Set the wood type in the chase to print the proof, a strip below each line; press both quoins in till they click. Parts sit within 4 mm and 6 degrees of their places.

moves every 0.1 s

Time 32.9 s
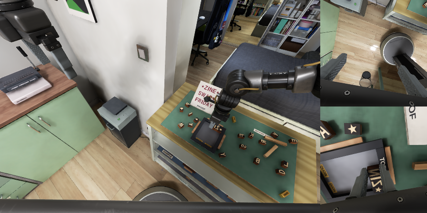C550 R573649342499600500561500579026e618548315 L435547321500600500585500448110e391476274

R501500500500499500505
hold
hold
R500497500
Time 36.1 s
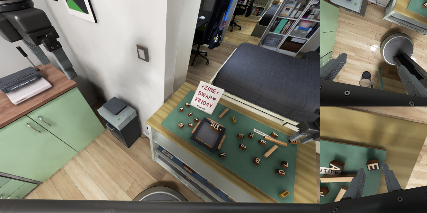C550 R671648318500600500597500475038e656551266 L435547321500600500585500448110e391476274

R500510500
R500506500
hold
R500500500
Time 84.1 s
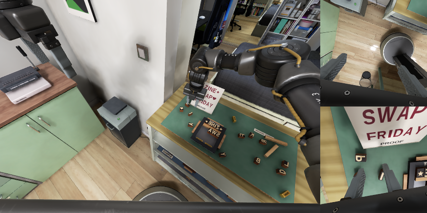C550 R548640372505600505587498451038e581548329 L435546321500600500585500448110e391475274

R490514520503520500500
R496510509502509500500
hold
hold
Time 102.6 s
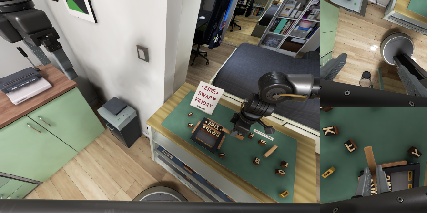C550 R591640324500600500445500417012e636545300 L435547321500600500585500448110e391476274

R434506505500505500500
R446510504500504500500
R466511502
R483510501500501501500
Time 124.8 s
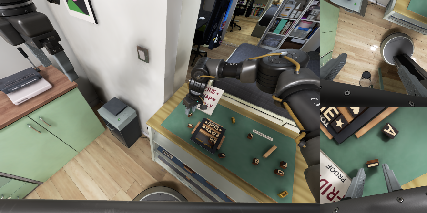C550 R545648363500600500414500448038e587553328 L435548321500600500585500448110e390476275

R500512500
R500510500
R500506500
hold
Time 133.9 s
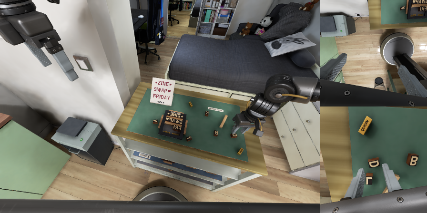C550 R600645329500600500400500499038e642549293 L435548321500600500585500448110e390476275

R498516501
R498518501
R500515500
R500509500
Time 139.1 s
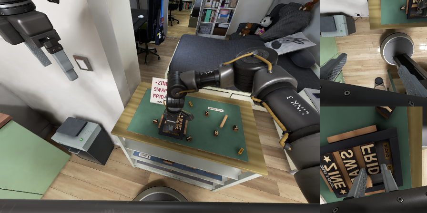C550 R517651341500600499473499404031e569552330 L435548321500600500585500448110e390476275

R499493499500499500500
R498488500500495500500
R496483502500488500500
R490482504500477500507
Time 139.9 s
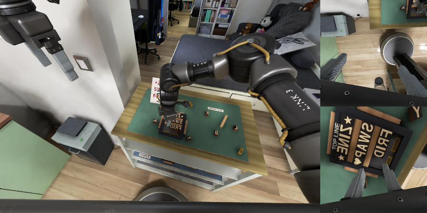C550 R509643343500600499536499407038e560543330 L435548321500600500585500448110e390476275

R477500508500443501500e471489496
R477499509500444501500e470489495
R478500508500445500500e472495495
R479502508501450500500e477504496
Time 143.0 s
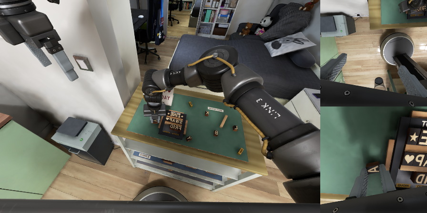C550 R494651349500600500600500505026e543550327 L435548321500600500585500448110e390476275

R501484500500501500500
R502481499500504500500
R504481499500512500500
R507486496499522500500
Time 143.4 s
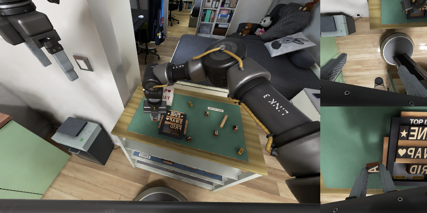C550 R495645348500600500600500498026e545546328 L435548321500600500585500448110e390476275

R512492495499534500500
R514497494500544500500
R516500493500550500500
R517501492500553500500e520505503 Le500500500
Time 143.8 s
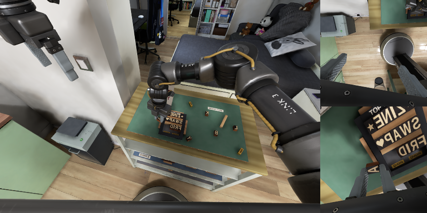C550 R501643346499600500579501439026e553549329 L435548321500600500585500448110e390476275

R517500492499554500500e518500502 Le500500500
R516500492499553499500e515497502
R516500492499553500500e517499501 Le500500500
R516500493500551500500e517501501 Le500500501
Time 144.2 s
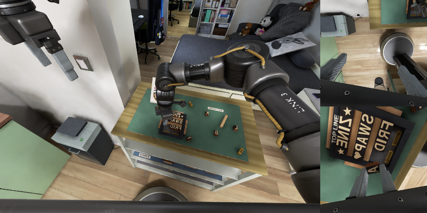C550 R506643343500600500527500404026e560548330 L435548321500600500585500448110e391476275

R514501494500545500500e515498501
R511503495499535499500e508500501
R507503497499522499500e505502501
R503503498500512500500e504502501
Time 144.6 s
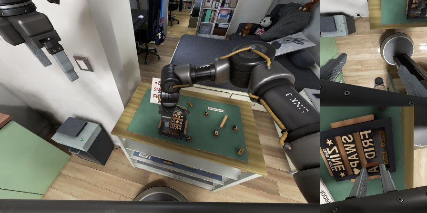C550 R511644341500600499478499403026e565549330 L435548321500600500585500448110e390476275

hold
hold
hold
R500500500
hold
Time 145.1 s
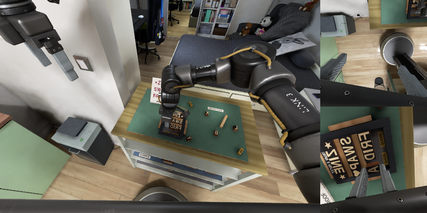C550 R511644341500600500474500404026e565549330 L435548321500600500585500448110e390476275

R500502500
R500505501
R501509501
R501512501
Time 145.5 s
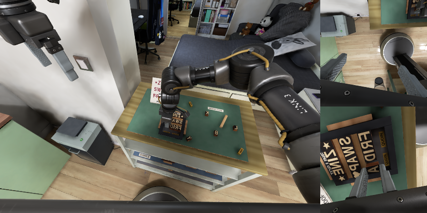C550 R511647341500600500474499404026e565550330 L435548321500600500585500448110e390476275

R501513500
R501511500
R502508501
R502504501
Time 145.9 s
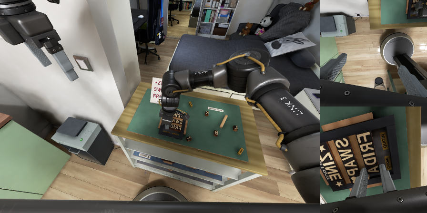C550 R512651342500600500474499404026e565554330 L435548321500600500585500448110e390476275

R502501501
R502500500
R501500500
hold
hold
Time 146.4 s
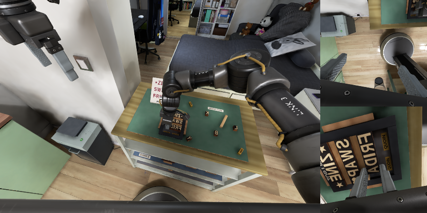C550 R512651342500600500474500404026e565554330 L435548321500600500585500448110e390476275

R501500500500500500510
R501500500500500500505
hold
hold
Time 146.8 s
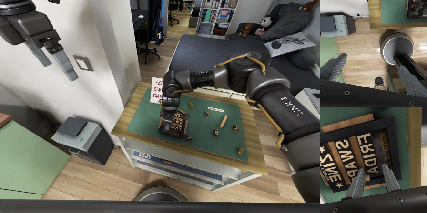C550 R512651342500600500474499404031e566554330 L435548321500600500585500448110e390476275

hold
hold
R500497500
R500493500
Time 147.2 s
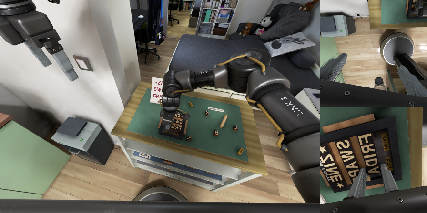C550 R513651342500600500474499404031e565554330 L435548321500600500585500448110e390476275

R502487499500495500500
R505482496500487500500
R510481493500475500507
R515485490500463500500
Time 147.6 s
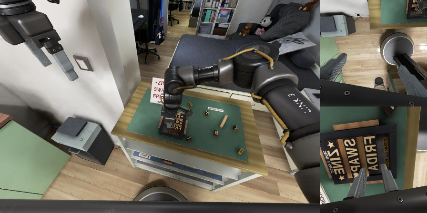C550 R514644341500600500490500400031e568548330 L435548321500600500585500448110e390476275

R519491487500453500500
R521496485500448500500e516483498
R522499485500445500500e517484498
R522500485500445500500e515486497
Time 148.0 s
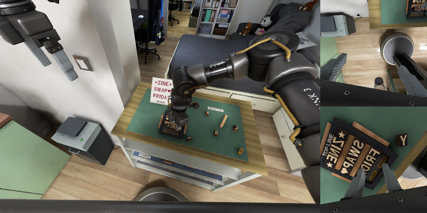C550 R522642335500600500555500416038e575542329 L435548321500600500585500448110e390476275

R522500485500444500500e516487497
R523501484500444500500
R523499486500444500500
R522501485500445500500
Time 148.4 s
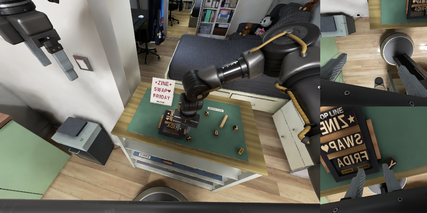C550 R531642329500600500597500477038e581537328 L435548321500600500585500448110e390476275

R520503487500449500500e513493497
R517508488500457500500
R512510491500469500500
R507510494500482500500e507510500
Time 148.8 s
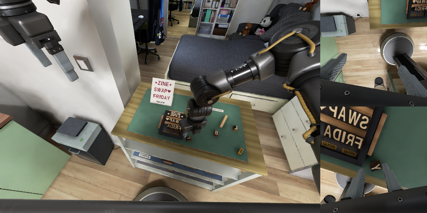C550 R538645325500600500593500536038e586537327 L435548321500600500585500448110e390477275

R503507498500491500500e505510500
hold
R500501500
hold
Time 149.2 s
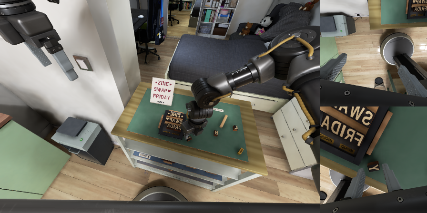C550 R539646324500600500590500544038e587539327 L435548321500600500585500448110e390476275

hold
R500503500
R500506499
R500510499
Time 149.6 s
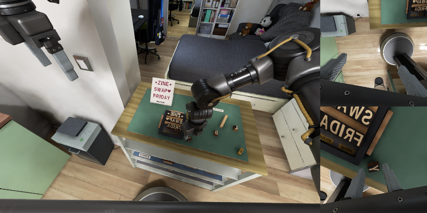C550 R539648324500600500590500544038e587540327 L435548321500600500585500448110e390476275

R500512499
R500510500
R500506500
hold
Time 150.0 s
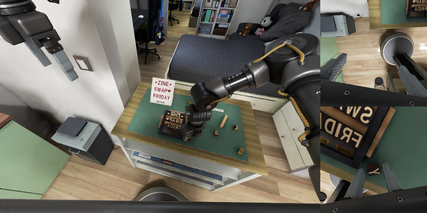C550 R539651324500600500590500544038e587543328 L435548321500600500585500448110e390476275

R500501500
R500500500500500500476
hold
hold
R500500500
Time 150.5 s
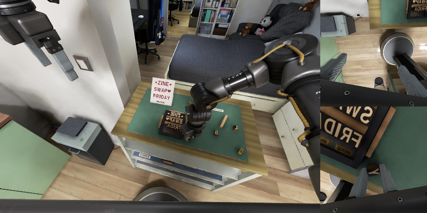C550 R539652324500600500590500544026e587544328 L435548321500600500585500448110e390476275

hold
hold
R500495500
R500489500
R497482502500498500500
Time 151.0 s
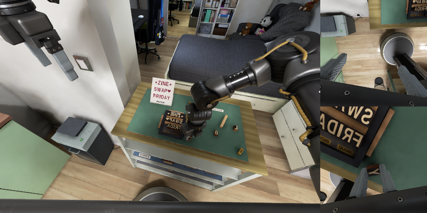C550 R539649324500600500590500544026e587542328 L435548321500600500585500448110e390476275

R493478504500495500500
R480478512500485500500
R467483519500474500500
R452491528500463500500e452490505
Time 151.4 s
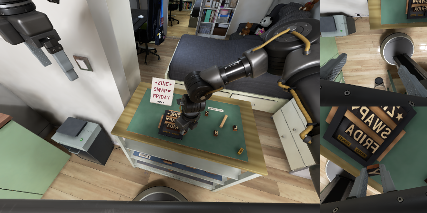C550 R529641329500600500576500564026e581536328 L435548321500600500585500448110e390476275

R443497533500456500500e442495504
R445503532500458500500e441498501
R455506526500465500500e450503499
R472507517501477500500
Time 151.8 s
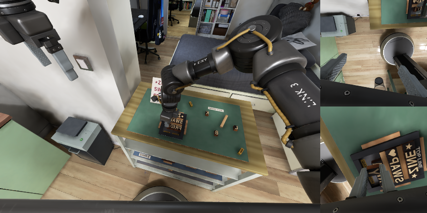C550 R510643341500600499534501594026e559535329 L435548321500600500585500448110e391477275

R485506509501487501500
hold
R499502501
R500500500500500500500
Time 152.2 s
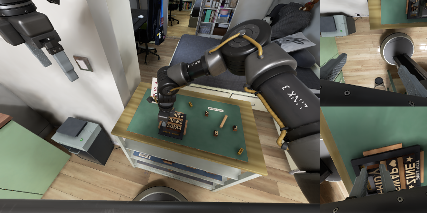C550 R507644342499600500527500596026e555537328 L435548321500600500585500448110e390476275

hold
hold
R500501500
R501503501
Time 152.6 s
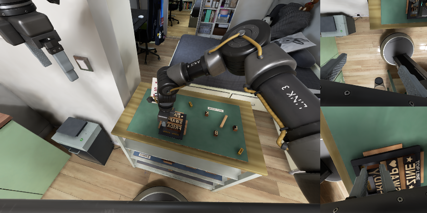C550 R507645342500600500527500596026e555537328 L435548321500600500585500448110e390476275

R501505501
R500506501500500501500
R500506500
R501506500
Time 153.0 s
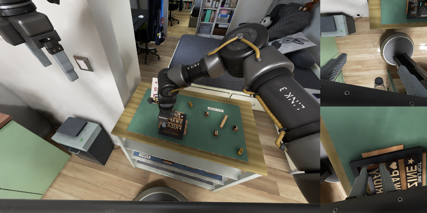C550 R507647343499600500527501596026e555539329 L435548321500600500585500448110e390476275

R502505499
R502505499
R501505500
R500506501
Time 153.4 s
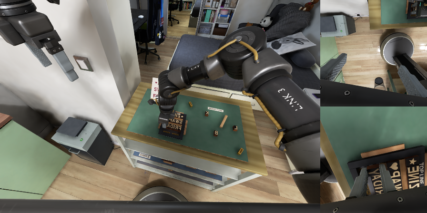C550 R508649343499600500527501596026e555540329 L435548321500600500585500448110e390476275

R500506501
R500506501
R500504501
hold
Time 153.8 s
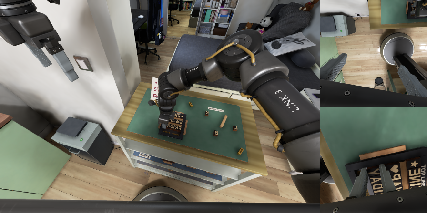C550 R508651343499600500527501596026e555542329 L435548321500600500585500448110e390476275

hold
R500500500500500500510
R500500500500500500505
hold
hold
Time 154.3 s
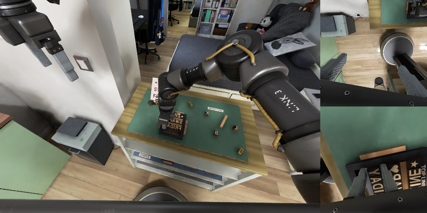C550 R508651343499600500527501596031e554542329 L435548321500600500585500448110e390476275

hold
R501496500
R501492500500501500500
R509484501500506500500
R519479502500512500500
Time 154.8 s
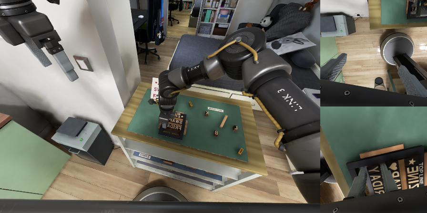C550 R508649343499600500528501596031e556540329 L435548321500600500585500448110e390476275

R537478504500523500500
R552482504500533500500
R566488506499541500500
R571494506499546500494e564498492
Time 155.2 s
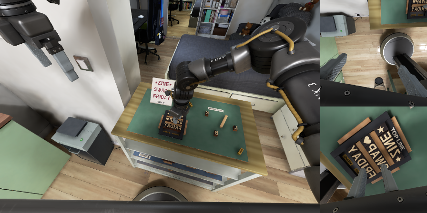C550 R524641344499600500559500581031e576535329 L435548321500600500585500448110e390477275

R574499506499548499500e564500488
R573500506500547499500e561502484
R572500507500547499500e559504481
R573501506499547500500e558505477
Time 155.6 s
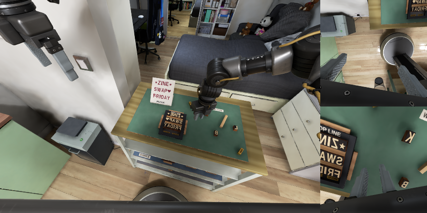C550 R556640348499600500598501521025e601536323 L435548321500600500585500448110e390476275

R573502506499547500500
R573504506500546499500
R563508506500541499500
R552513505500534499500
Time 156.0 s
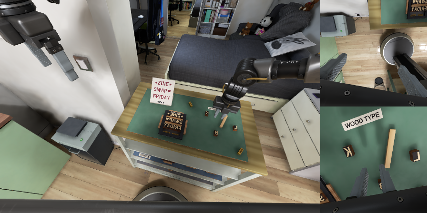C550 R584642350499600500592501460025e620539313 L435548321500600500585500448110e390476275

R534514503500523500500
R519512502500512499500
R507507500500505499500
R502503500
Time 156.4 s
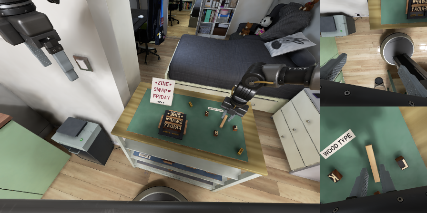C550 R594647351500600499580500441025e624544310 L435548321500600500585500448110e390476275

hold
hold
R499503500
R498507500
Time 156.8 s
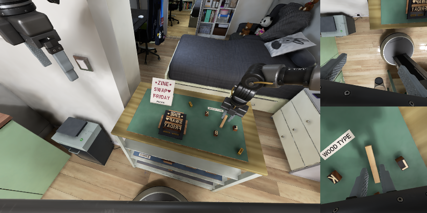C550 R594648351500600500580500440025e625544310 L435548321500600500585500448110e390476275

R498512500
R499514500
R500512500
R501508500
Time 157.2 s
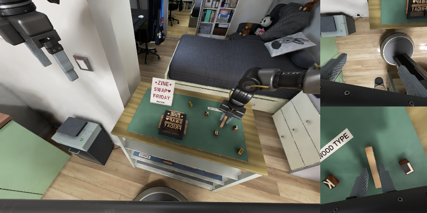C550 R594652351500600500580500441025e624547311 L435548321500600500585500448110e390476275

hold
hold
hold
R500500500500500500476
R500500500
